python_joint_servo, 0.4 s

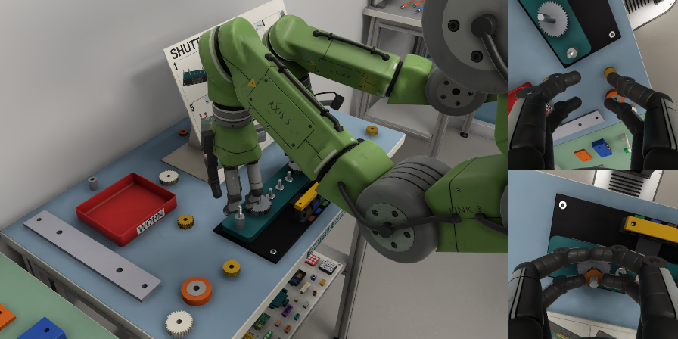R joints -12 -20 71 49 62 -152 -30, 412 -132 942, -25 -7 -97, -26 97 0, 0, tips 18 -9 130, 18 4 130, -18 17 130, -18 -17 130. L joints -10 -36 79 72 63 -151 43, 410 140 1014, 1 0 -100, -87 50 0, 30, tips 18 23 146, 18 -23 147, -18 -23 146, -18 22 146. Torso joints 822. Base. Camera 35 637 1530, 45 -67 -59, -82 -57 2
right.servo_j([-0.207, -0.354, 1.233, 0.859, 1.090, -2.651, -0.524])
right.gripper.move(0.000)
right.move_thumb(0.018, -0.009, 0.130)
right.move_index(0.018, 0.004, 0.130)
right.move_middle(-0.018, 0.017, 0.130)
right.move_ring(-0.018, -0.017, 0.130)
left.servo_j([-0.178, -0.636, 1.373, 1.260, 1.092, -2.640, 0.748])
left.gripper.move(0.030)
left.move_thumb(0.018, 0.023, 0.146)
left.move_index(0.018, -0.023, 0.147)
left.move_middle(-0.018, -0.023, 0.146)
left.move_ring(-0.018, 0.022, 0.146)
torso.move(0.822)
base.move(0.000, 0.000, 0.000)

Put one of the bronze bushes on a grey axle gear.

right.servo_j([-0.208, -0.338, 1.168, 0.871, 1.010, -2.554, -0.603])
right.gripper.move(0.001)
right.move_thumb(0.018, -0.008, 0.129)
right.move_index(0.018, 0.002, 0.129)
right.move_middle(-0.018, 0.015, 0.130)
right.move_ring(-0.018, -0.015, 0.130)
left.servo_j([-0.178, -0.639, 1.380, 1.257, 1.095, -2.644, 0.752])
left.move_middle(-0.018, -0.022, 0.146)
torso.move(0.821)
